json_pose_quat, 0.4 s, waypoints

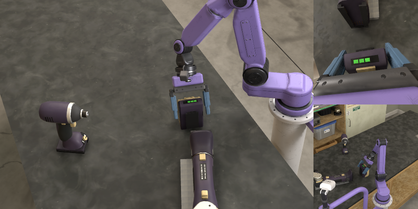R 341 -78 1028, 17 59 -79, 96 -28 0, 94. Camera 809 956 2290, -22 -65 -73, -92 40 -7
{"arm": {"position": [0.341, -0.078, 1.028], "rotation": [0.197, -0.758, -0.565, -0.259], "gripper": 0.094}}

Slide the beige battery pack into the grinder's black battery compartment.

{"arm": {"position": [0.341, -0.078, 1.029], "rotation": [0.196, -0.756, -0.568, -0.259], "gripper": 0.054}}
